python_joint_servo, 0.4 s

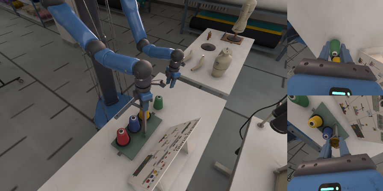R joints -14 57 46 0 -103 115, 704 -56 311, 1 1 -100, 98 -18 1, 27. L joints 7 22 86 5 -110 -101, 558 255 183, -1 -9 -100, 100 -9 0, 34. Torso joints 759. Base. Camera 1089 -301 884, -57 36 -74, 55 84 -1
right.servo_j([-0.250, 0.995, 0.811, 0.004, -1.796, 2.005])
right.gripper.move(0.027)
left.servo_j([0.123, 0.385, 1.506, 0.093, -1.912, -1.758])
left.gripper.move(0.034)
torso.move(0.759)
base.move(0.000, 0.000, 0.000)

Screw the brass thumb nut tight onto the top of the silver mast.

right.servo_j([-0.249, 1.004, 0.788, 0.002, -1.793, 2.851])
right.gripper.move(0.040)
left.servo_j([0.123, 0.386, 1.505, 0.093, -1.912, -1.758])
